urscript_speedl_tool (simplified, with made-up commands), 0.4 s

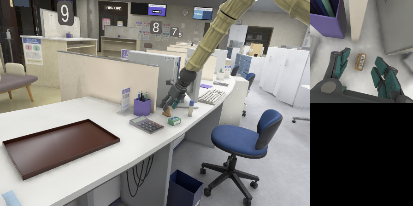R 107 376 1075, -33 88 35, 72 -1 69, 66. Camera 441, 2 32 95, 100 -8 0

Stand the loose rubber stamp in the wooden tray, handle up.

speedl(in_tool([-0.003, 0.001, 0.034, 0.00, 0.00, 0.00]), a=5)
rq_move(106)
